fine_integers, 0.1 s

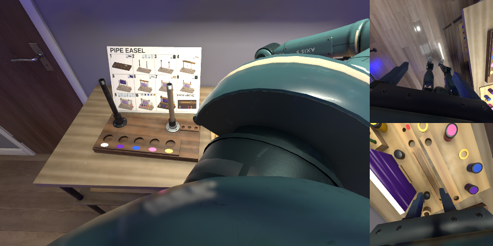R 118 -603 142, -7 -2 -100, -28 96 1, 40. L 376 180 337, 0 0 -100, 0 -100 0, 110. Base. Head -56 48. Camera 73 -65 583, 37 -55 -74, -83 -56 0
11824,-60332,14240,4374,-30353,70,3994,37598,17996,33659,31409,22,-2,11000,0,0,0,-9757,8404

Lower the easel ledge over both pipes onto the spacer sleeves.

8484,-61970,13382,7644,-30361,81,3994,37613,17985,33637,31413,24,3,11000,-11,3,-2,-9753,8404
